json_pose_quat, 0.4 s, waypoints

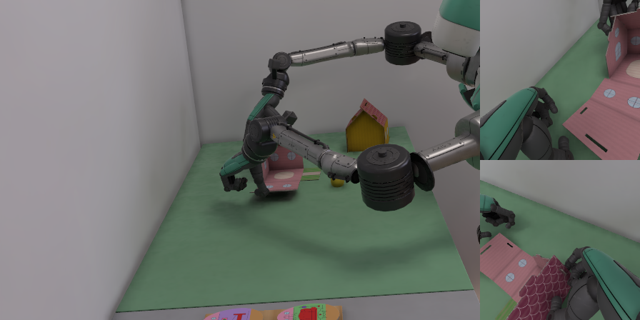R 663 -182 851, -38 39 -84, 92 27 -29, 26, tips 16 18 106, 16 75 108, 6 43 74, -9 40 66, -21 39 60. L 687 44 802, -1 -23 -97, -89 45 -9, 26, tips 16 -18 106, 16 -75 108, 6 -43 75, -10 -40 66, -21 -39 60. Base. Camera 292 1732 1375, 22 -94 -27, -97 -20 -12
{"right": {"position": [0.663, -0.182, 0.851], "rotation": [0.283, -0.603, -0.745, -0.035], "gripper": 0.026, "thumb": [0.016, 0.018, 0.106], "index": [0.016, 0.075, 0.108], "middle": [0.006, 0.043, 0.074], "ring": [-0.009, 0.040, 0.066], "little": [-0.021, 0.039, 0.060]}, "left": {"position": [0.687, 0.044, 0.802], "rotation": [0.065, 0.518, -0.848, 0.094], "gripper": 0.026, "thumb": [0.016, -0.018, 0.106], "index": [0.016, -0.075, 0.108], "middle": [0.006, -0.043, 0.075], "ring": [-0.010, -0.040, 0.066], "little": [-0.021, -0.039, 0.060]}, "base": [0.000, 0.000, 0.000]}

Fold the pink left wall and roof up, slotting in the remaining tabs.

{"right": {"position": [0.663, -0.183, 0.851], "rotation": [0.284, -0.604, -0.743, -0.035], "gripper": 0.025, "thumb": [0.017, 0.018, 0.107], "index": [0.016, 0.074, 0.107], "middle": [0.007, 0.044, 0.075], "ring": [-0.010, 0.040, 0.065]}, "left": {"position": [0.689, 0.027, 0.779], "rotation": [0.074, 0.530, -0.839, 0.094], "gripper": 0.027, "index": [0.016, -0.076, 0.107], "ring": [-0.011, -0.040, 0.067], "little": [-0.021, -0.039, 0.059]}}
